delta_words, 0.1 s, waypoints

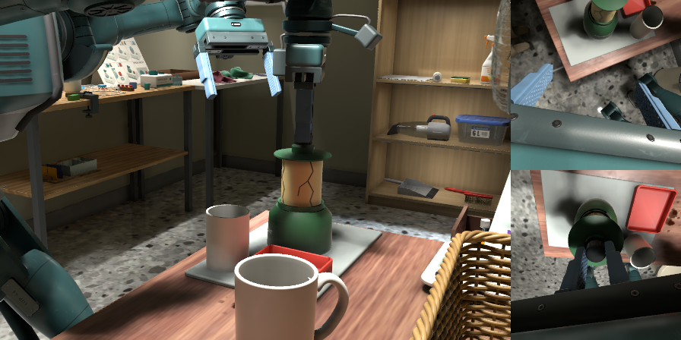R 71 138 785, 0 100 0, -16 0 -99, 25. L -17 96 941, 24 87 -43, -88 0 -48, 110. Camera 318, 0 24 97, 100 -2 0

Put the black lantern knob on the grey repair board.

R near 1 ccw 31 close 5 L right 0
